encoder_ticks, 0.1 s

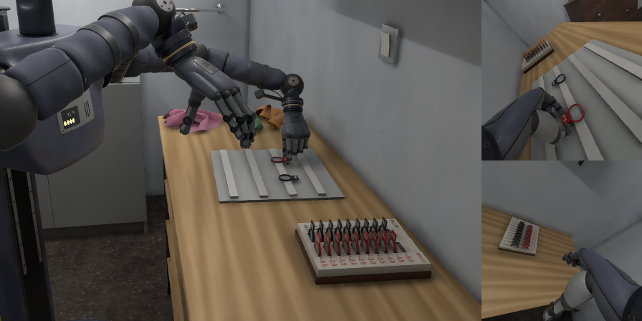R joints 107 40 -76 116 -104 97 -107, 495 -119 314, 0 0 -100, 100 0 0, 96, tips 15 -12 123, 21 106 124, 4 106 125, -13 107 122, -28 104 102. L joints 59 75 -72 65 128 -72 -84, 481 501 23, -5 -6 -100, -45 89 -3, 9, tips 16 -30 125, 15 -65 125, 6 -43 74, -10 -40 66, -22 -39 59. Torso joints 638. Base. Camera 803 -914 627, -29 87 -39, 95 32 3
3260,2506,1178,3365,865,3148,829,96,15,-12,123,21,106,124,4,106,125,-13,107,122,-28,104,102,2723,2897,1227,2791,3505,1230,1093,9,16,-30,125,15,-65,125,6,-43,74,-10,-40,66,-22,-39,59,638,0,0,2048

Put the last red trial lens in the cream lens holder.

3260,2506,1178,3366,865,3148,829,96,15,-12,123,21,106,124,4,106,125,-13,107,122,-28,104,102,2733,2897,1231,2800,3497,1226,1109,0,16,-37,123,16,-59,123,6,-43,71,-10,-40,63,-21,-39,56,638,0,0,2048
